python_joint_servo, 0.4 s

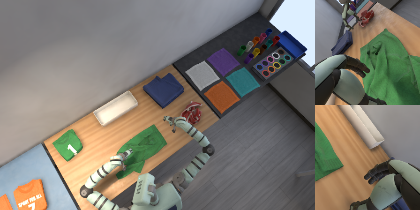R joints 77 102 -44 99 121 -70 23, 590 -402 906, 0 0 -100, 95 30 0, 50, tips 13 8 105, 18 71 106, 4 70 105. L joints 103 55 -50 113 117 -87 40, 505 12 923, 0 0 -100, -37 93 -1, 61, tips 13 -3 104, 18 -76 105, 3 -76 105. Torso joints 81. Base. Camera 167 56 2662, 31 -24 -92, -50 -86 5
right.servo_j([1.336, 1.787, -0.768, 1.723, 2.119, -1.223, 0.404])
right.gripper.move(0.050)
right.move_thumb(0.013, 0.008, 0.105)
right.move_index(0.018, 0.071, 0.106)
right.move_middle(0.004, 0.070, 0.105)
left.servo_j([1.790, 0.957, -0.865, 1.968, 2.036, -1.513, 0.690])
left.gripper.move(0.061)
left.move_thumb(0.013, -0.003, 0.104)
left.move_index(0.018, -0.076, 0.105)
left.move_middle(0.003, -0.076, 0.105)
torso.move(0.081)
base.move(0.000, 0.000, 0.000)

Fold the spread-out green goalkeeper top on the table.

right.servo_j([1.335, 1.785, -0.769, 1.720, 2.118, -1.224, 0.403])
left.servo_j([1.753, 1.171, -0.810, 2.116, 2.109, -1.508, 0.750])
